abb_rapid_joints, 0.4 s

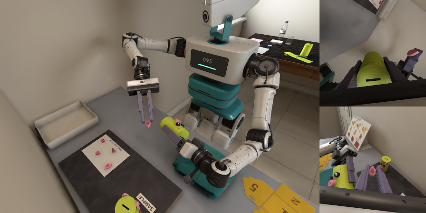R joints 105 41 -99 107 -102 30 28, 570 12 290, 53 69 -49, 78 -62 -2, 22. L joints 42 21 -18 70 -67 97 60, 486 62 194, -25 -96 -13, 65 -27 71, 69. Torso joints 321. Base. Camera 848 382 715, -54 -57 -62, -70 71 -5
T_ROB_R: MoveAbsJ [105.2,41.0,-99.2,107.4,-101.9,29.8,28.0], vmax, fine, tool0;
T_ROB_R: g_MoveTo 21.5;
T_ROB_L: MoveAbsJ [42.2,21.0,-18.3,69.8,-67.2,97.4,59.9], vmax, fine, tool0;
T_ROB_L: g_MoveTo 68.9;
Set_torso [321.2];
Set_base [0.0,0.0,0.0];

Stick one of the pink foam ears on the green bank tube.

T_ROB_R: MoveAbsJ [99.1,35.3,-91.4,105.6,-77.8,29.0,-4.3], vmax, fine, tool0;
T_ROB_R: g_MoveTo 19.5;
T_ROB_L: g_MoveTo 65.0;
Set_base [-0.1,0.0,0.0];
